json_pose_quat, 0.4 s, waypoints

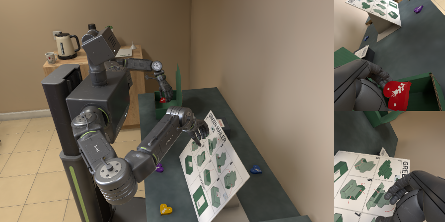R 468 -111 1029, 43 -4 -90, 7 100 -1, 30, tips 13 18 104, 17 60 105, 3 60 105, -10 61 102, -23 62 92. L 239 465 877, -1 -1 -100, -67 75 0, 49, tips 13 -9 104, 19 -71 105, 3 -71 105, -11 -65 102, -23 -66 92. Base. Camera 467 -910 1662, -13 84 -53, 99 14 -3
{"right": {"position": [0.468, -0.111, 1.029], "rotation": [0.223, 0.033, 0.974, -0.012], "gripper": 0.030, "thumb": [0.013, 0.018, 0.104], "index": [0.017, 0.060, 0.105], "middle": [0.003, 0.060, 0.105], "ring": [-0.010, 0.061, 0.102], "little": [-0.023, 0.062, 0.092]}, "left": {"position": [0.239, 0.465, 0.877], "rotation": [0.008, 0.356, -0.934, 0.002], "gripper": 0.049, "thumb": [0.013, -0.009, 0.104], "index": [0.019, -0.071, 0.105], "middle": [0.003, -0.071, 0.105], "ring": [-0.011, -0.065, 0.102], "little": [-0.023, -0.066, 0.092]}, "base": [0.000, 0.000, 0.000]}

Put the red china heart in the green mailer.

{"right": {"thumb": [0.013, 0.018, 0.105]}, "left": {"position": [0.234, 0.483, 0.877], "rotation": [0.000, 0.358, -0.934, -0.002], "gripper": 0.034, "thumb": [0.014, -0.028, 0.101], "index": [0.018, -0.059, 0.104], "middle": [0.003, -0.064, 0.104], "ring": [-0.011, -0.064, 0.102]}}
